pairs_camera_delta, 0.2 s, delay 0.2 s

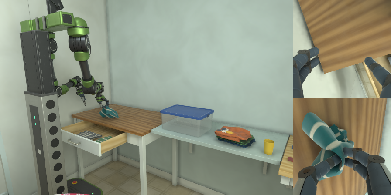R -401 90 2133, 40 68 62, 48 -72 49, 0, tips 0 -8 142, 12 9 144, -12 8 144. L -644 43 2203, 14 80 59, 39 50 -77, 90, tips 0 54 145, 12 -52 146, -12 -53 147. Base. Camera 1400, -2 -98 -20

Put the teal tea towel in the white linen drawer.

R: position x=-18 y=+32 z=-18 rotation rx=-1.6 ry=-0.2 rz=+1.5 thumb thumb_x=+0 thumb_y=+18 thumb_z=-10 index index_x=+0 index_y=-14 index_z=-7 middle middle_x=+0 middle_y=-15 middle_z=-7 | L: position x=+0 y=+0 z=+0 grip=+1 thumb thumb_x=+0 thumb_y=+0 thumb_z=+0 index index_x=+0 index_y=-1 index_z=+0 middle middle_x=+0 middle_y=+0 middle_z=+0
